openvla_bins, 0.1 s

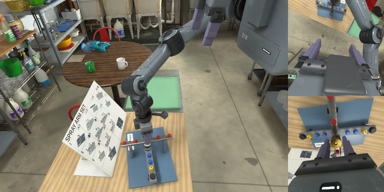R 11 188 870, 9 77 63, 21 61 -77, 41. L 182 -199 593, -9 70 71, -14 -71 69, 94. Base. Camera 1687, -8 -77 -63

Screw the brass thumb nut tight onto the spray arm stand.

128 128 128 125 97 103 111 128 128 128 128 128 128 255 128 128 128
